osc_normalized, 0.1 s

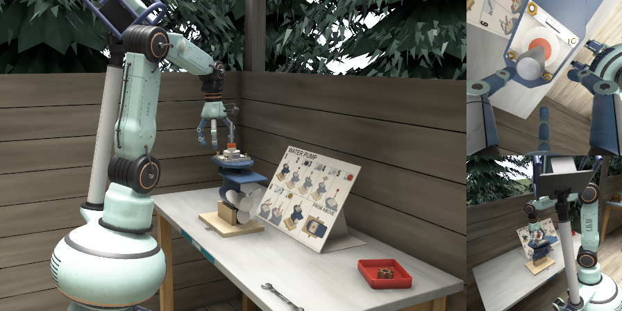R 305 145 1022, 3 -5 -100, -100 -1 -3, 92, tips 0 -59 147, 44 25 147, -45 26 147. Base. Camera -430 -1376 1313, 46 87 -20, 88 -47 0

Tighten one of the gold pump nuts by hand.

[0.002, -0.001, -0.003, -0.010, -0.008, 0.057, -0.02, 0.000, 0.021, 0.000, -0.017, -0.010, 0.000, 0.015, -0.004, 0.000, 0.000, 0.000, 0.000]
